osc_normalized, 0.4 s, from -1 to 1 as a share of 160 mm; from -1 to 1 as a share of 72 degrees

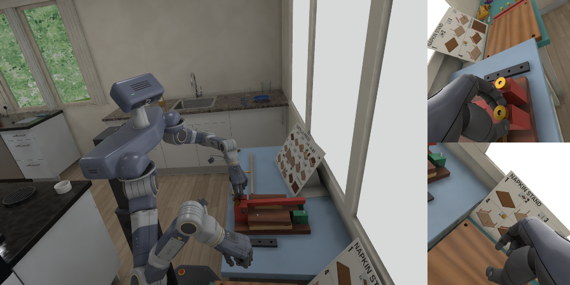R 414 -359 242, 0 0 -100, 99 17 0, 18, tips 15 24 125, 16 69 125, 7 44 74, -10 40 66, -22 39 59. L 376 95 139, -1 0 -100, -40 92 1, 21, tips 15 -31 123, 24 -67 126, 6 -67 125, -10 -43 56, -22 -42 51. Base. Camera 487 -846 887, -18 88 -43, 98 13 -13

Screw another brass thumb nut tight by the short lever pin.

[0.001, -0.002, -0.001, 0.000, 0.000, 0.000, 0.63, 0.000, 0.000, 0.000, 0.000, 0.000, 0.000, 0.000, 0.000, 0.000, 0.000, 0.000, 0.000, 0.000, 0.000, 0.000, 0.000, -0.007, 0.007, 0.001, -0.010, 0.546, 0.64, -0.002, -0.018, 0.005, 0.000, 0.000, 0.000, 0.000, 0.000, 0.000, 0.001, 0.015, 0.058, 0.002, 0.014, 0.052, 0.000, 0.000, 0.000]
